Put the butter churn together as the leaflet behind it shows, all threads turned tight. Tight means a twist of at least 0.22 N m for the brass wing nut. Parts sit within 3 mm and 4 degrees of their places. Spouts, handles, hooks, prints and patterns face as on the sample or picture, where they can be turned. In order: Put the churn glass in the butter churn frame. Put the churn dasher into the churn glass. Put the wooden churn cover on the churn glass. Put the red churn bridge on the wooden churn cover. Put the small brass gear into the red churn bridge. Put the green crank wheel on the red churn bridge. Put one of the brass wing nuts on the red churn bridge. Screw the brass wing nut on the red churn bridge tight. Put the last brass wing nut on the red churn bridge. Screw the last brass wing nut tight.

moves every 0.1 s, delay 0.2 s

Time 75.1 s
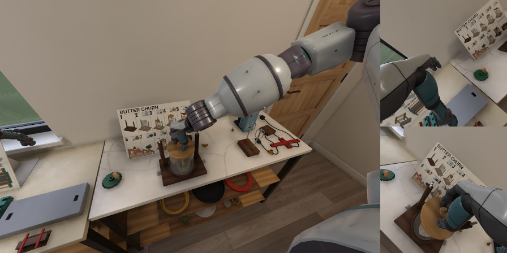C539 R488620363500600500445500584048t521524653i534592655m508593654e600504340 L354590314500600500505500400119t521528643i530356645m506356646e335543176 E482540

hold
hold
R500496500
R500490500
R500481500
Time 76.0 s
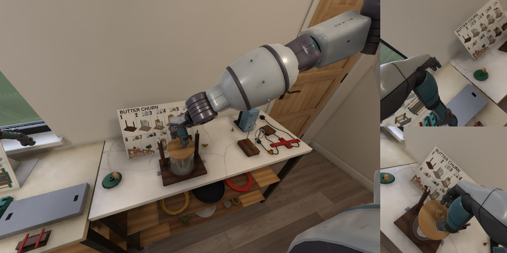C539 R488610363500600500445500583052t521522653i534594655m509595654e604497335 L354590314500600500505500400119t521528643i530356645m506356646e336543175 E482540

R526460504500493500500t500492500i500508500m500508500
R535464505500491500500t500490500i500510500m500510500
R542468506499488500500t500490500i500509500m500509500e548498460
R549473508499487499500e551508459
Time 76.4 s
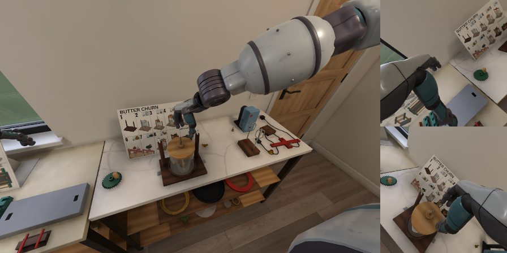C539 R498594365500600501437499578068t521514653i534602655m509602654e617489322 L354590314500600500505500400119t521528643i530356645m506356646e336543175 E482540

R552476509500486499500e553519459
R550480508500486499500e550528463
R546482507499487500500e543536469
R538485506499489500500
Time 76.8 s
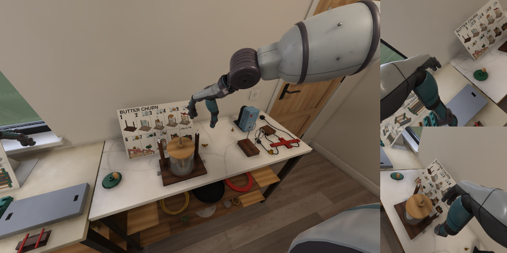C539 R517584368500600501423499564080t521508653i534608655m509608654e638497306 L354590314500600500505500400119t521528643i530356645m506356646e335543176 E482540

R530490505499492499500
R520492504500494499500
R512495503
R506498501499498499500
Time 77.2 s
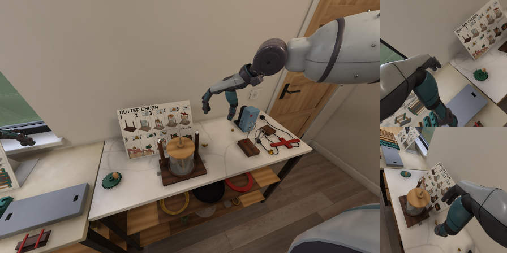C539 R530578370499600501416499554080t521508653i534608655m509608654e649508298 L354590314500600500505500400119t521528643i530356645m506356646e335543175 E482540

hold
hold
hold
hold
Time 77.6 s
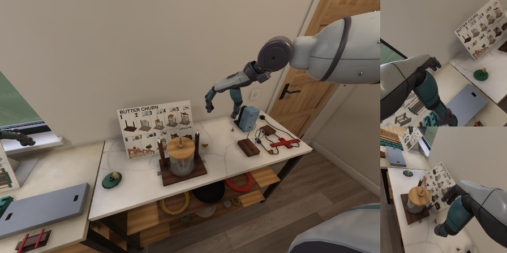C539 R532578370500600500415500552080t521508653i534608655m509608654e650509297 L354590314500600500505500400119t521528643i530356645m506356646e335543175 E482540

R501500501500501500500
R504500503500502500500
R507500504499503500500
R509501506499505499500
R512501507499506499500
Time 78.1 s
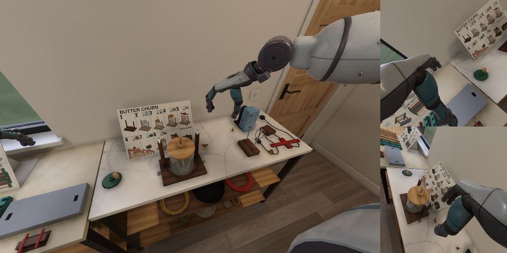C539 R533578371500600500416500554080t521508653i534608655m509608654e651510297 L354590314500600500505500400119t521528643i530356645m506356646e335543175 E482540

R515500509498507499500e504499494
R518500510498508500500e504500493
R521500512498510500500
R524502512497511499500
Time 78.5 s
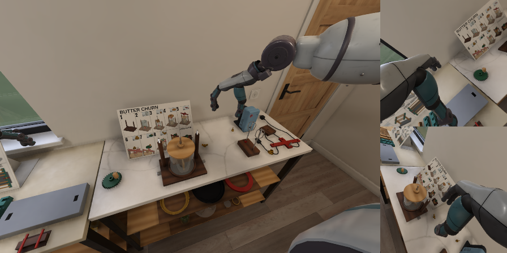C539 R539578374500600497422502562080t521508653i534608655m509608654e652510295 L354590314500600500505500400119t521528643i530356645m506356646e335543176 E482540

R526502513497512499500e506505492
R528502514497513500500e506505491
R531503515496514500500e506505491
R534503515496516500500e507507490
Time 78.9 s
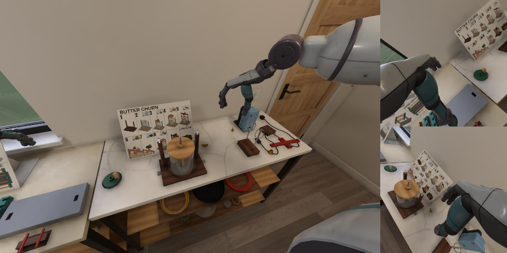C539 R549579379500600493433505574080t521508653i534608655m509608654e655513291 L354590314500600500505500400119t521528643i530356645m506356646e335543176 E482540

R535504515496517499500e507508491
R537505515496518499500e507509491
R539507514495518500500e506508491
R541508514495519500500e507510490
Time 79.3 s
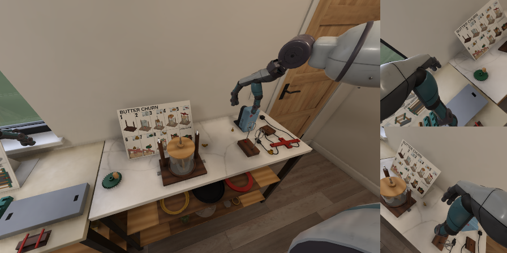C539 R563581385497599487452510587080t521508653i534608655m509608654e658517288 L354590314500600500505500400119t521528643i530356645m506356646e335543176 E482540

R541509513495520500500e507513491
R542510513495521500500e507513491
R543512512495521501500e506511491
R543514511494522501500e505514494
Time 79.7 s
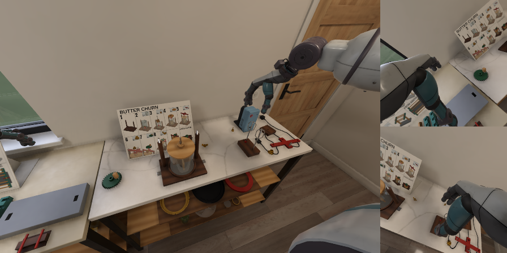C539 R580584390491598481478517596080t521508653i534608655m509608654e661522284 L354590314500600500505500400119t521528643i530356645m506356646e335543175 E482540

R543515510494523501500e505513493
R543517509494523500500e504514495
R542518508494523500500e503516497
R540520507494523500500e502518499
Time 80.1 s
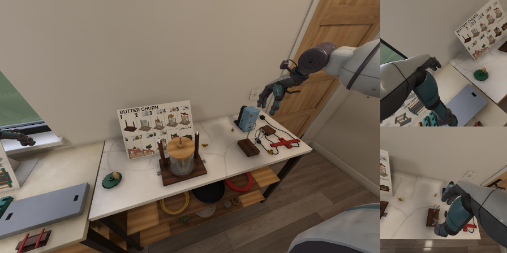C539 R597590394482596477508525597080t521508653i534608655m509608654e663529281 L354590314500600500505500400119t521528643i530356645m506356646e335543176 E482540

R539521507494523500500e502518498
R538522506494524500500e500518501
R536524505494524499500e501520503
R534524505494523499500e500520505
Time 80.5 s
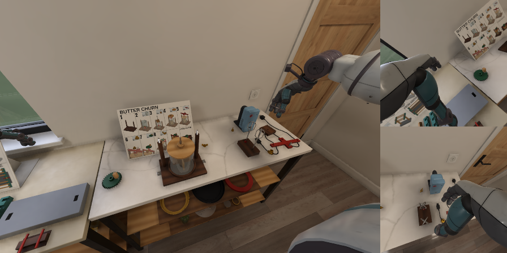C539 R612599397473593476538533586080t521508653i534608655m509608654e664536281 L354590314500600500505500400119t521528643i530356645m506356646e335543176 E482540

R531525504494523498500e499521506
R529525504494523498500e498521506
R527523504495522497500e496520507
R526521504495521497500e496517509 Le500500500
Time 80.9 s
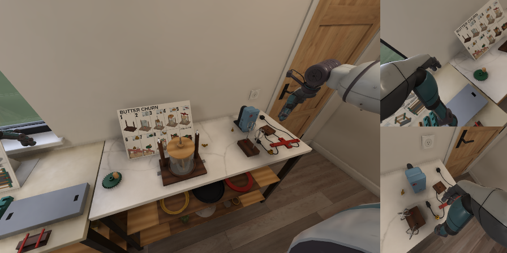C539 R625608399466591478564540566080t521508653i534608655m509608654e663543283 L354590314500600500505500400119t521528643i530356645m506356646e335543176 E482540

R524521504495521496500e495516510
R524521505495523496500e494514512
R524527505495524495500e492518516
R521524506495522494500e492515515
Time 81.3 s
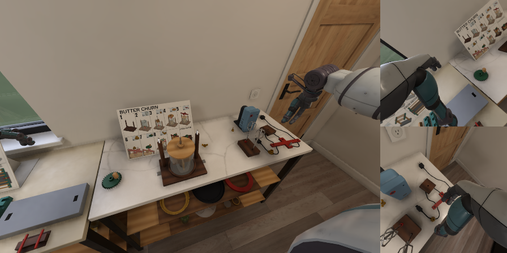C539 R634615401463591483580540544080t521508653i534608655m509608654e662549286 L354590314500600500506500400119t521528643i530356645m506356646e335543176 E482540

R518516506496520493500e492511514
R515514504497518493500e492510515
R514511504498517493500e492509514
R514509504498517493500e492507514
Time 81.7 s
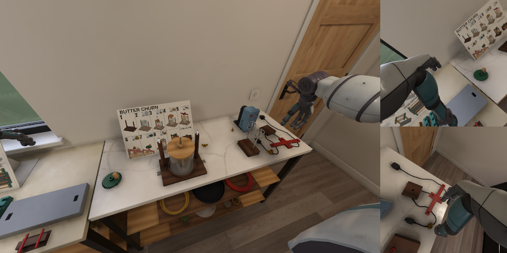C539 R642623403467593488592535516080t521508653i534608655m509608654e659554292 L354590314500600500505500400119t521528643i530356645m506356646e335543175 E482540

R513507505498516493500e491505516
R512506505498515492500e491504515
R511503505499514492500e492503514
R510502504499513492500e492502513
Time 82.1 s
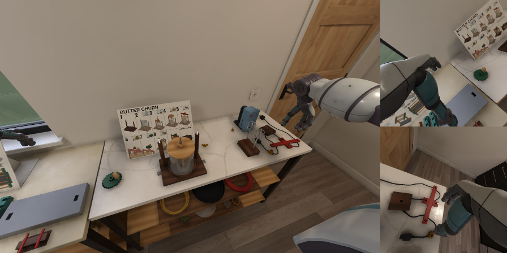C539 R648626405473596492596526493080t521508653i534608655m509608654e655556298 L354590314500600500505500400119t521528643i530356645m506356646e335543176 E482540

R510500504500512492500e493501511
R509496505500511492500e492500512
R509497503500511493500e493499511
R508497503500510493500e493500511
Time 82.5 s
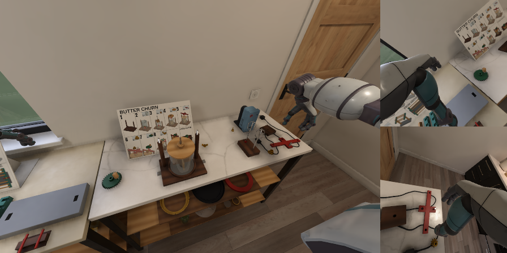C539 R652626407483598496596516476080t521508653i534608655m509608654e652557302 L354590314500600500505500400119t521528643i530356645m506356646e335543176 E482540

R507496504500509493500e493499510
R506496503500508494500e494499509
R506495503501507494500e495498507
R506496502501506495500e496499506
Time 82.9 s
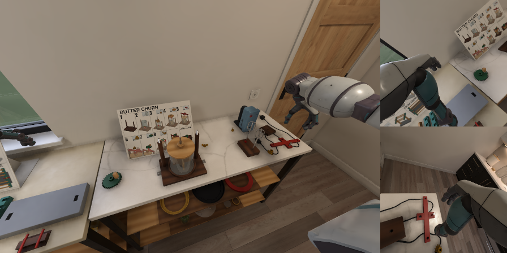C539 R656624409492600498593507464080t521508653i534608655m509608654e650556306 L354590314500600500505500400119t521528643i530356645m506356646e335543176 E482540

R504495503501505496500e496498505
R503498501500504496500e497499505
R502496502500503497500
R502498500500502498500
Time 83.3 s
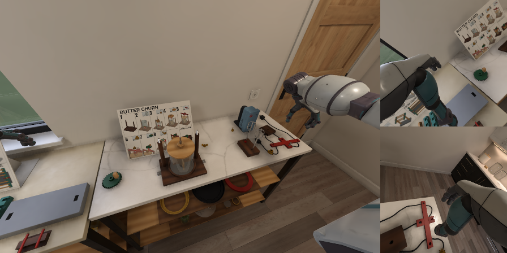C539 R658623410498600500590502457080t521508653i534608655m509608654e648555309 L354590314500600500505500400119t521528643i530356645m506356646e335543176 E482540

R502497501501502499500
hold
hold
hold
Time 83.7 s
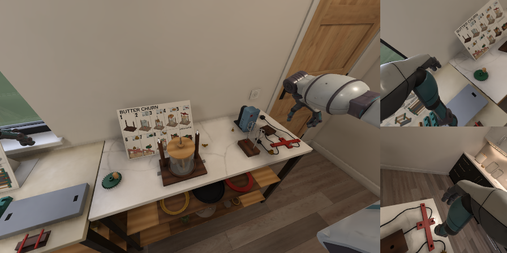C539 R659622410500600500589500454080t521508653i534608655m509608654e648555309 L354590313500600500505500400119t521528643i530356645m506356646e335543175 E482540

hold
R500504500
R501509500
R502517500
R502523500
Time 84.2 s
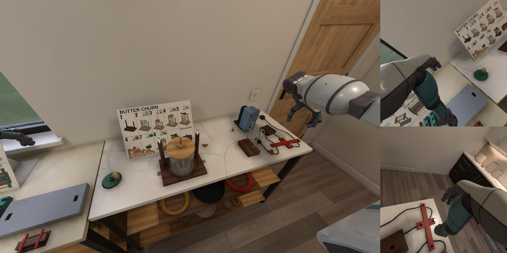C539 R659623410500600500589500454080t521508653i534608655m509608654e648556309 L354590313500600500505500400119t521528643i530356645m506356646e336543175 E482540

R502528500
R502530501
R502529500
R502526500500499499500
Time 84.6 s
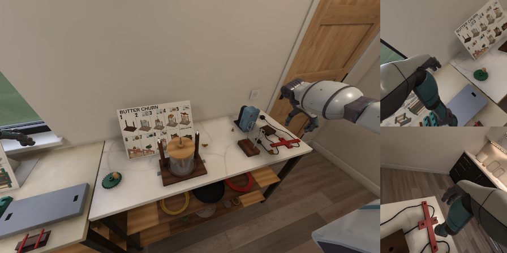C539 R660634410500600500589500454080t521508653i534608655m509608654e647559310 L354590313500600500505500400119t521528643i530356645m506356646e335543175 E482540

R502519500
R501512500500500500500
R500506500
hold
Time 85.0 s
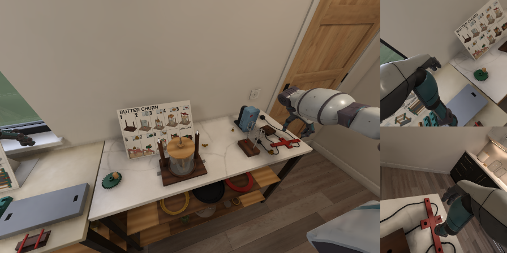C539 R660642410500600500589500455080t521508653i534608655m509608654e646562311 L354590313500600500505500400119t521528643i530356645m506356646e335543175 E482540

hold
hold
R500502500
R500505500
R499510500e497500503
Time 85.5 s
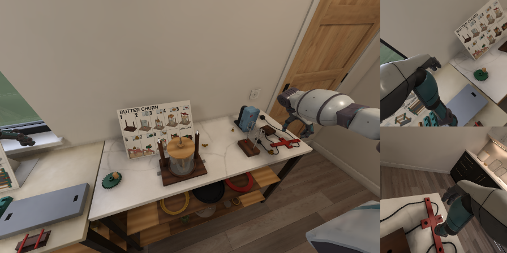C539 R660643410500600500589500455080t521508653i534608655m509608654e645562311 L354590313500600500505500400119t521528643i530356645m506356646e335543175 E482540

R498515500
R498522501
R499531500
R499532500
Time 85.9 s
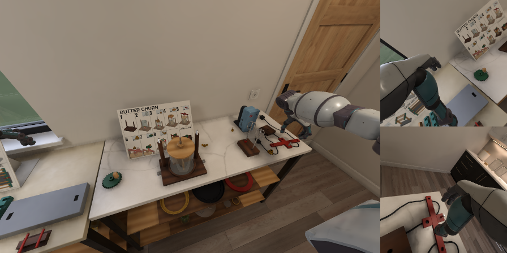C539 R660650411500600500589500455080t521508653i534608655m509608654e644564313 L354591314500600500505500400119t521528643i530356645m506356646e335543176 E482540

R500530500
R500525500
R501518500
R499510500
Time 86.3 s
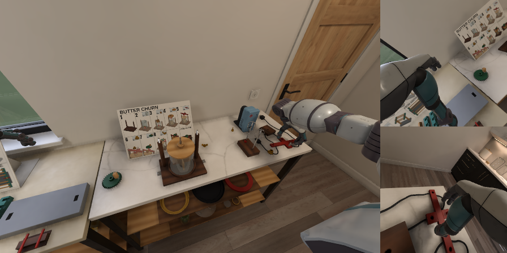C539 R660662410500600500589500455080t521508653i534608655m509608654e641569315 L354590314500600500505500400119t521528643i530356645m506356646e335543176 E482540

R500506500
R500502500
hold
hold
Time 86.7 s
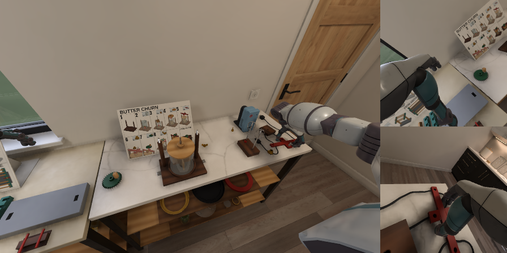C539 R659665410500600500589500455080t521508653i534608655m509608654e640571315 L354590314500600500505500400119t521528643i530356645m506356646e335543176 E482540

R500501500
R500503500
hold
hold
hold
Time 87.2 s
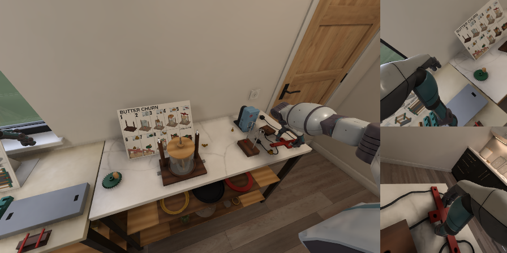C539 R660665410500600500589500455080t521508653i534608655m509608654e640571316 L354590314500600500505500400119t521528643i530356645m506356646e335543176 E482540

hold
R500501500
Rt500504500i500498500m499499501
Rt500507500i500495500m500495501
Rt500510500i500492500m500492500
Rt500511500i500490500m500489500
Rt500511500i500489500m500488500
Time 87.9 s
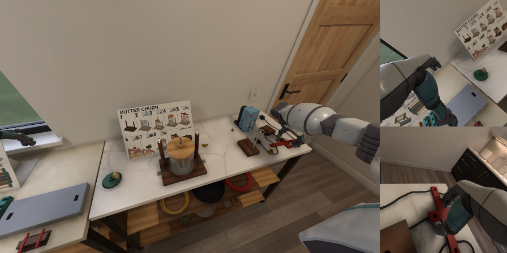C539 R660665410501600500589499455073t521512653i534604655m509606655e640571315 L354590314500600500505500400119t521528643i530356645m506356646e335543176 E482540

Rt500510500i500502500m500488500
Rt500498500i499500500m499500500
Rt501507499i499495499m499497499
Rt502516498i499489499m499493498
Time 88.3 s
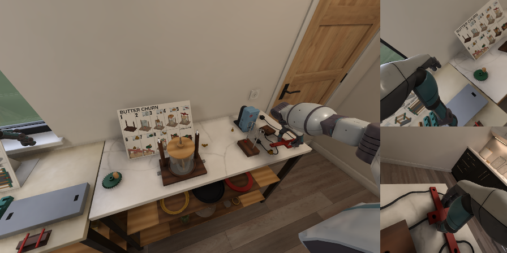C539 R660665410500600500589500455057t521520653i534599655m510596655e640571315 L354590314500600500505500400119t521528643i530356645m506356646e335543176 E482540

Rt502524496i499487498m500489497
hold
Rt502524495i500487498m499487497
Rm499486497
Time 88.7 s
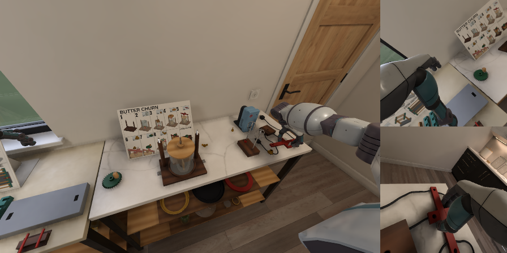C539 R659665410500600500589500455053t521522653i533595654m510596654e640571315 L354590314500600500505500400119t521528643i530356645m506356646e335543176 E482540

Rt501524495
hold
R500500500
R500497500
R500492500
R498483500500499500500
R494475499500497500500
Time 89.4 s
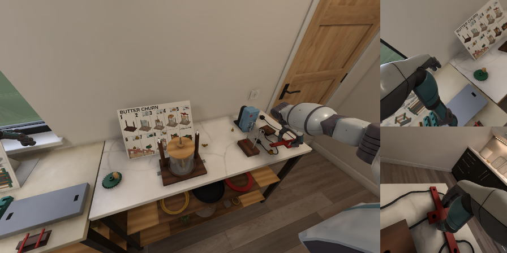C539 R659665410500600500589500455052t521522653i533594654m510595654e640570315 L354590314500600500505500400119t521528643i530356645m506356646e335543176 E482540

R488467497500494500500e513482491
R484461495500492500500
R479455494500489500500
R475451494500487500500
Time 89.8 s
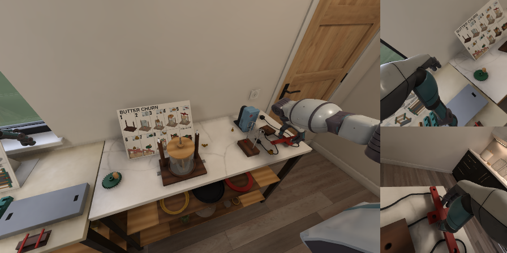C539 R656654409500600500592500460052t521522653i533594654m510595654e645564311 L354590314500600500505500400119t521528643i530356645m506356646e335543175 E482540

R470450493499484500500
R466451492499483500500
R464452492499482501500
R465452492500481501500
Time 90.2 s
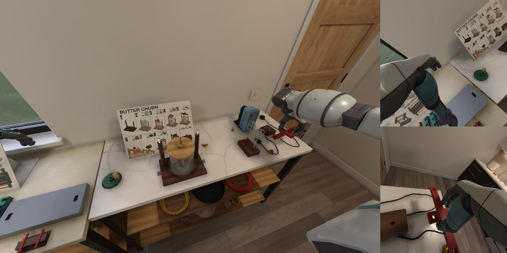C539 R646634407501600500598499479052t521522653i533594654m510595654e651556304 L354590314500600500505500400119t521528643i530356645m506356646e335543175 E482540

R465455492500481501500
R464459492499481501500
R463465492499481500500
R462470492500480500500e504490494
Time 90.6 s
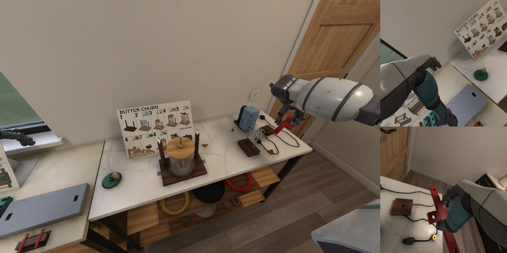C539 R631616403501600500600499505052t521522653i533594654m510595654e655552299 L354590314500600500505500400119t521528643i530356645m506356646e335543175 E482540

R462477492500480501500
R462482492499480501500
R462489491499480501500
R461492491500480501500
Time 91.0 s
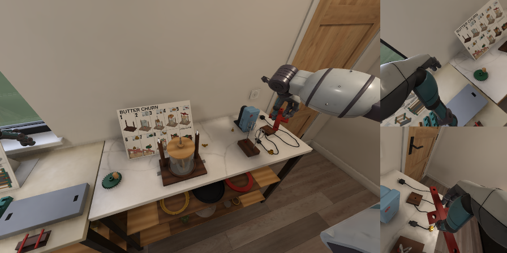C539 R616604400501600501595499532052t521522653i533594654m510595654e657549297 L354590314500600500505500400119t521528643i530356645m506356646e335543175 E482540

R461494491500479501500
R460496491500479500500
R461496491500479500500
R461496492500480501500i501489499m498487497
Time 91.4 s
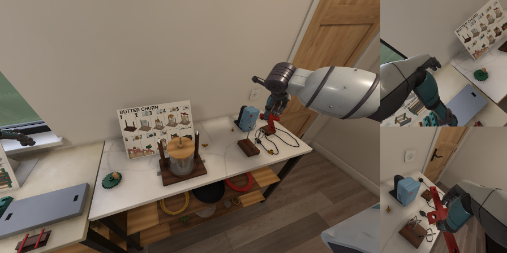C539 R600601396501600500581499558052t521522653i533594654m510595654e657548296 L354590314500600500505500400119t521528643i530356645m506356646e335543175 E482540

R461495492500480501500
R461496491500479501500
R461496491500479501500
R461496491499480501500e496498506
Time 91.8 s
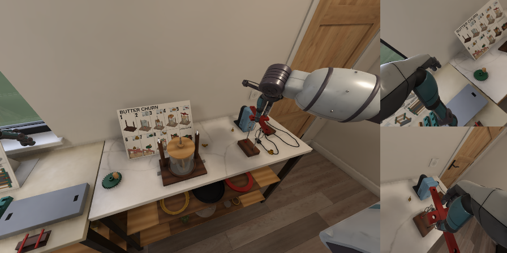C539 R584600393501600501561499579052t521522653i533594655m510595654e656549297 L354590314500600500505500400119t521528643i530356645m506356646e335543175 E482540

R461496491499480500500e495498508
R461495492500479500500
R461497491500479501500
R461495491500479501500
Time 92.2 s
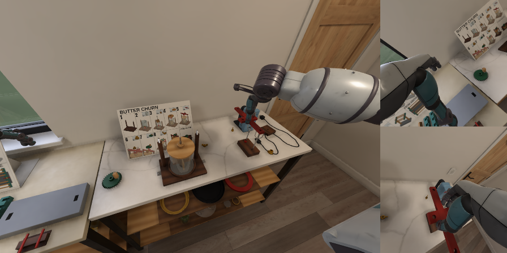C539 R568599390501600500536499593052t521522653i533594655m510595654e655549300 L354590314500600500505500400119t521528643i530356645m506356646e335543176 E482540

R462495491500480501500
R461496491500480501500
R461496491500480501500
R461496492500479500500e492500513
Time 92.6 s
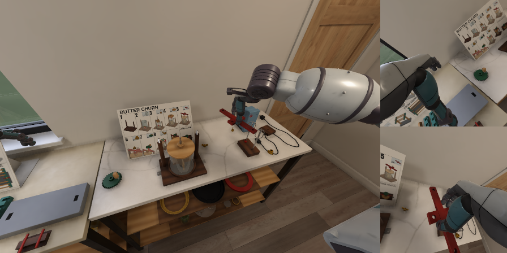C539 R552597386501600500507499600052t521522653i533594655m510595654e652550304 L354590314500600500505500400119t521528643i530356645m506356646e335543176 E482540

R461495492500479500500
R461495491499479501500
R461495491499480501500
R461496491500480501500
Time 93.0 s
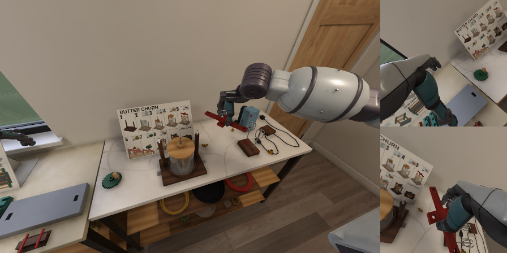C539 R536596382501600501478500598052t521522653i533594655m510595654e648551310 L354590314500600500505500400119t521528643i530356645m506356646e335543175 E482540

R461497491500479501500
R461497492500479500500
R461497492500480500500e482502520
R460497492500480501500e481501520
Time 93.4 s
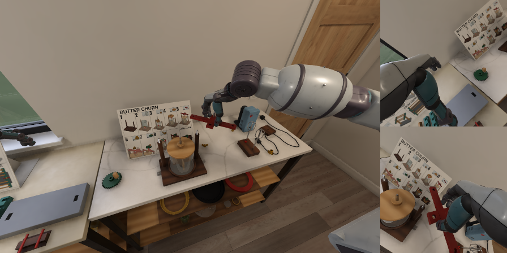C539 R520595378500600500450500587052t521522653i533594655m510595654e641553318 L354590314500600500505500400119t521528643i530356645m506356646e335543176 E482540

R461498491500479501500
R462499491499479500500
R463502491499480500500
R464504492500481501500
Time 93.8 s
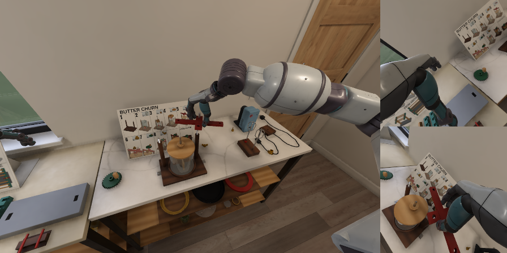C539 R504594375500600501427500569052t521522653i533594655m510595654e632554326 L354590314500600500505500400119t521528643i530356645m506356646e335543176 E482540

R468507493500483501500
R472508494500486501500e481505514
R479509495500489500500
R485509496500492500500
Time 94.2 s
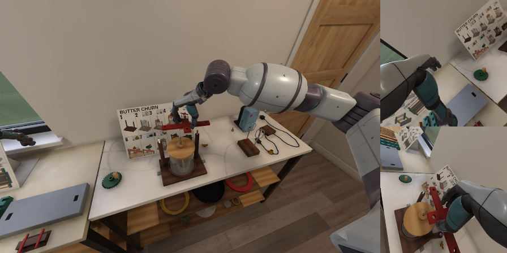C539 R490596372500600500412500548052t521522653i533594655m510595654e623557333 L354590314500600500505500400119t521528643i530356645m506356646e335543176 E482540

R491507498500495500500
R496506499
R498503499
hold
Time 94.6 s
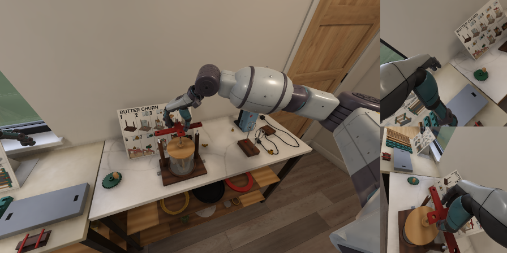C539 R485600371500600500408500539052t521522653i533594655m510595654e620559336 L354590314500600500505500400119t521528643i530356645m506356646e335543176 E482540

hold
hold
R500500500
R500501501
R500503501
